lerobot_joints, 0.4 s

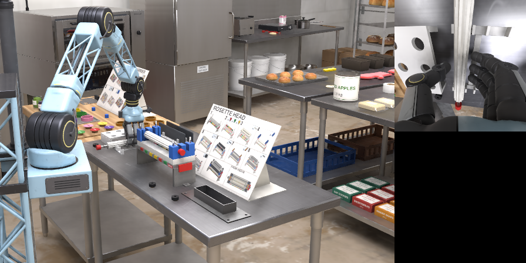R joints -58 43 0 94 9 37 128, 434 644 38, -3 13 -99, 22 -97 -14, 42, tips 0 -34 176, 30 31 178, 0 31 178, -30 32 178. Torso joints 531. Base. Camera 20 -1886 841, 27 92 -29, 96 -28 0
{"j1.pos": -57.5, "j2.pos": 43.4, "j3.pos": 0.2, "j4.pos": 94.2, "j5.pos": 9.4, "j6.pos": 37.3, "j7.pos": 127.8, "grip.pos": 28, "thumb_x.pos": 0.0, "thumb_y.pos": -34.1, "thumb_z.pos": 176.1, "index_x.pos": 30.3, "index_y.pos": 31.2, "index_z.pos": 177.8, "middle_x.pos": 0.0, "middle_y.pos": 31.4, "middle_z.pos": 178.4, "ring_x.pos": -30.3, "ring_y.pos": 31.6, "ring_z.pos": 178.1, "t1.pos": 531.0, "forward.pos": 0.0, "left.pos": 0.0, "turn_left.pos": 0.0}

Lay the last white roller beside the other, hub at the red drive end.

{"j1.pos": -57.5, "j2.pos": 43.5, "j3.pos": 0.2, "j4.pos": 94.4, "j5.pos": 9.4, "j6.pos": 36.9, "j7.pos": 127.8, "grip.pos": 28, "thumb_x.pos": 0.0, "thumb_y.pos": -34.0, "thumb_z.pos": 176.2, "index_x.pos": 30.3, "index_y.pos": 30.7, "index_z.pos": 177.7, "middle_x.pos": 0.0, "middle_y.pos": 31.4, "middle_z.pos": 178.4, "ring_x.pos": -30.3, "ring_y.pos": 30.8, "ring_z.pos": 178.0, "t1.pos": 531.0, "forward.pos": 0.0, "left.pos": 0.0, "turn_left.pos": 0.0}
